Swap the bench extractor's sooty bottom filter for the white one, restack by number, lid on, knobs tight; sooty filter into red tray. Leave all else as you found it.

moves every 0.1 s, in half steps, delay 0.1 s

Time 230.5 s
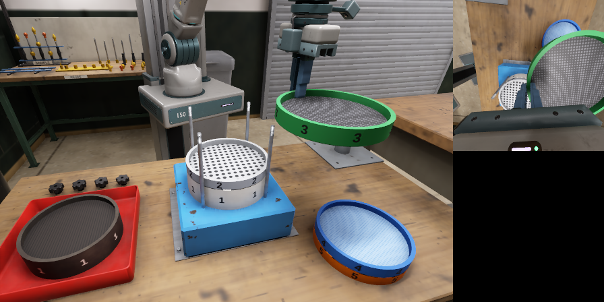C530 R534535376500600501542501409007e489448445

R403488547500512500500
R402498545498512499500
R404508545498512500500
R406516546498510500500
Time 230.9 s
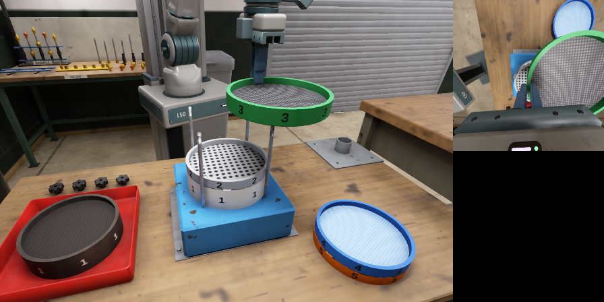C530 R514532385500600501533501406007e477439457

R419524539498510500500
R437524530498508499500
R465514515
R489504505498502500500
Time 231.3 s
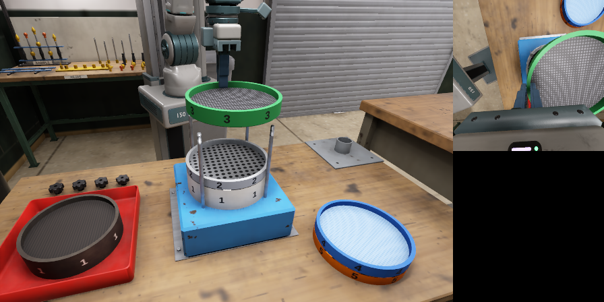C530 R496537394500600501526501403007e469436465

hold
hold
hold
R502506500495500497500
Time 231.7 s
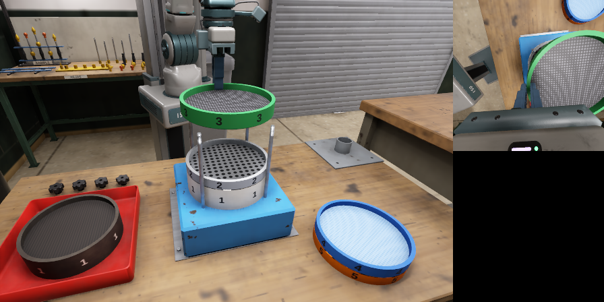C530 R495538394499600501525501403007e468435465

R504514499493500498500
R502520500
R500520500
R500524500
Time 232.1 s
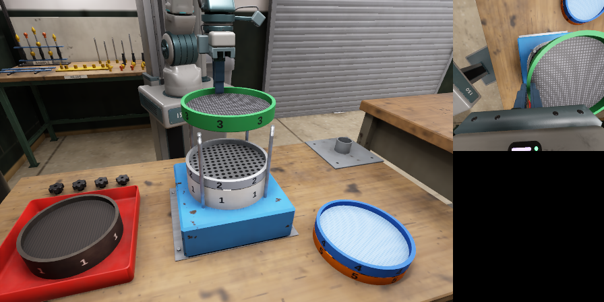C530 R495541394500600499525499403007e469436465

R500528500
R500536500
R500544500
R500556500
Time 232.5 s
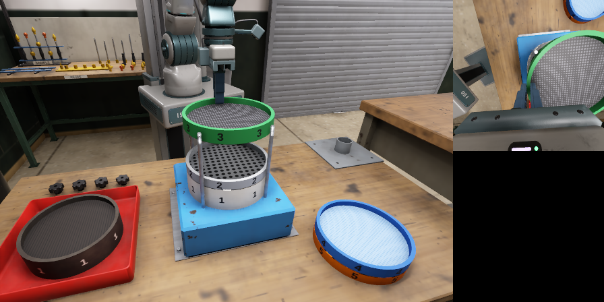C530 R495548394500600499525499403007e471437461

R500564498e530516464
R498564500e530520464
R500556500
R500538500
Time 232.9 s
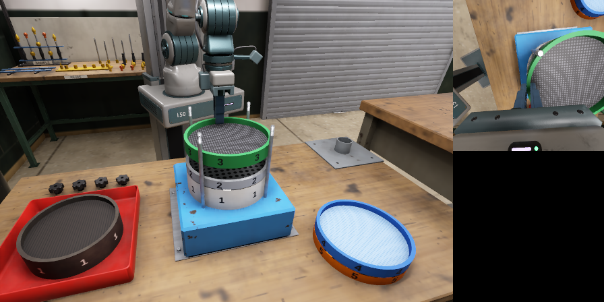C530 R495562394500600499525499403007e476440454

R500520500
R500506500
R498500500
hold
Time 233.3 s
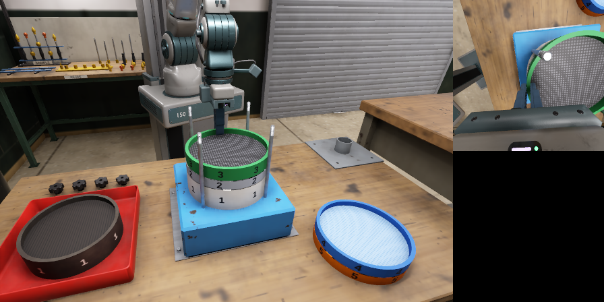C530 R495567394500600499525499403007e478442450

hold
R500498500
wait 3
R500500500500500500523
hold
hold
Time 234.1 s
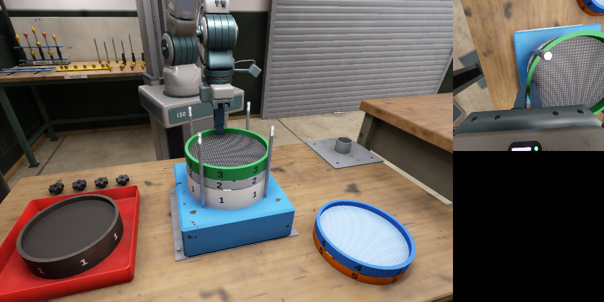C530 R495567394500600499525499403022e478442450

R500500500
R500492500
R500474500
R501446498500498500500
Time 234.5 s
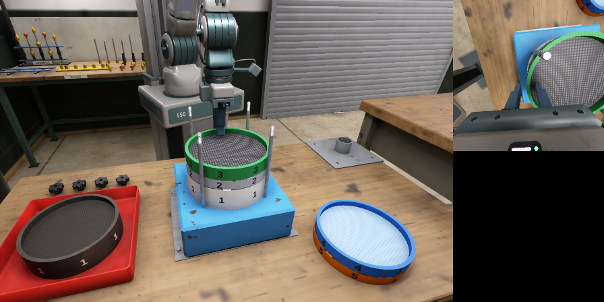C530 R495566394500600499525499403030e478442450

R509414496500492500500
R522398488500488500500
R546402478500488500500
R568426466500488502500
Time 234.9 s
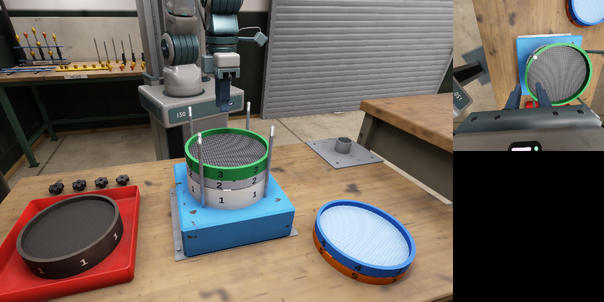C530 R498548393501600498531498405030e473438459

R590462457502488501500
R603496449502486500500
R603526449500486500500
R599546452500488500500
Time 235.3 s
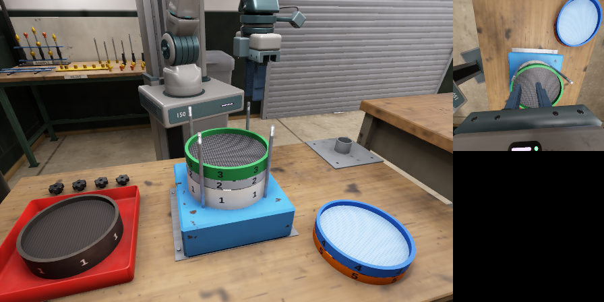C530 R518541383500600499540500408030e480441454

R594558456500488500500
R588568457500488498500
R583578461500486498500
R580584464500486498500e563574449
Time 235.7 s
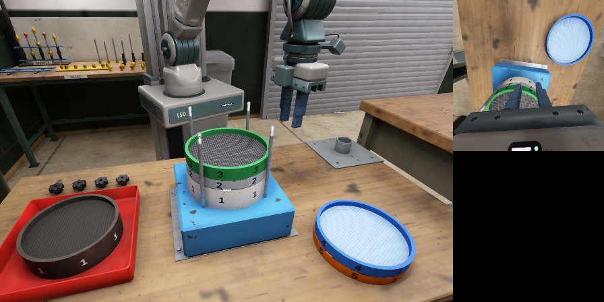C530 R537554374500600500548500412030e493453440

R574590465500488500500
R566596467498488500500
R557602471498486499500
R548604476500488498500
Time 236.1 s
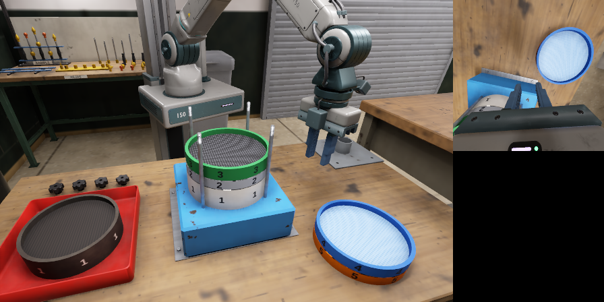C530 R553573367499600500556500417030e506470430

R536604481500488500500
R524594488500490500500
R511570493500492498500
R503542497
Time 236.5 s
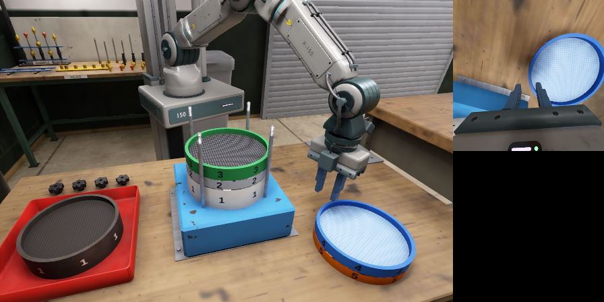C530 R560594364500600501563501422030e513487422

R500518500
hold
hold
hold
R500500500
